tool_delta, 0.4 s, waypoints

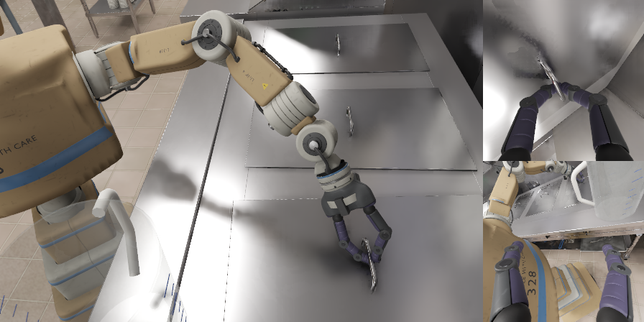R -552 380 361, 82 50 27, 4 43 -90, 126, tips 0 -74 146, 0 74 147. L 182 597 333, 38 73 -56, 82 -55 -15, 0, tips 0 3 144, 0 -9 147. Camera 778, -7 70 71, 100 10 0

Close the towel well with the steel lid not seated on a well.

R500500500500500500500 L500499497500500500511t500512501i500489499
